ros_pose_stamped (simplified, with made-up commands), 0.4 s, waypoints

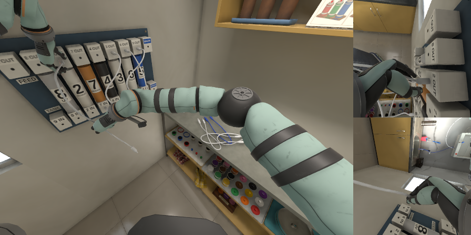R 387 316 1169, 47 59 -66, -78 62 0, 0, tips 10 39 104, 14 45 106, 5 39 53. L 541 482 1357, 79 24 -56, 61 -20 77, 26, tips 13 -19 105, 18 -58 105, 3 -59 105. Base. Head 4 40. Camera 92 9 1501, 74 5 -67, 7 -100 0
right_pose: {position: {x: 0.3870, y: 0.3159, z: 1.1689}, orientation: {x: -0.397, y: 0.821, z: 0.178, w: 0.369}}
right_gripper: {position: 0.0000}
right_thumb: {thumb_x: 0.0099, thumb_y: 0.0395, thumb_z: 0.1044}
right_index: {index_x: 0.0139, index_y: 0.0446, index_z: 0.1058}
right_middle: {middle_x: 0.0054, middle_y: 0.0385, middle_z: 0.0527}
left_pose: {position: {x: 0.5411, y: 0.4820, z: 1.3573}, orientation: {x: 0.650, y: 0.600, z: 0.420, w: 0.204}}
left_gripper: {position: 0.0265}
left_thumb: {thumb_x: 0.0131, thumb_y: -0.0195, thumb_z: 0.1047}
left_index: {index_x: 0.0177, index_y: -0.0584, index_z: 0.1055}
left_middle: {middle_x: 0.0035, middle_y: -0.0587, middle_z: 0.1053}
base: {forward: 0.0000, left: 0.0000, turn_left: 0.000}
head: {pan: 0.069, tilt: 0.699}

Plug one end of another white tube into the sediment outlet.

right_pose: {position: {x: 0.3871, y: 0.3167, z: 1.1683}, orientation: {x: -0.397, y: 0.822, z: 0.177, w: 0.369}}
right_thumb: {thumb_x: 0.0167, thumb_y: 0.0682, thumb_z: 0.0896}
right_index: {index_x: 0.0199, index_y: 0.0152, index_z: 0.0898}
right_middle: {middle_x: 0.0054, middle_y: 0.0378, middle_z: 0.0527}
left_pose: {position: {x: 0.4946, y: 0.4594, z: 1.3812}, orientation: {x: 0.689, y: 0.555, z: 0.426, w: 0.189}}
left_gripper: {position: 0.0259}
left_thumb: {thumb_x: 0.0129, thumb_y: -0.0203, thumb_z: 0.1047}
left_index: {index_x: 0.0182, index_y: -0.0582, index_z: 0.1056}
left_middle: {middle_x: 0.0035, middle_y: -0.0585, middle_z: 0.1052}
base: {forward: 0.0001, left: 0.0000, turn_left: 0.000}
head: {pan: 0.067, tilt: 0.700}
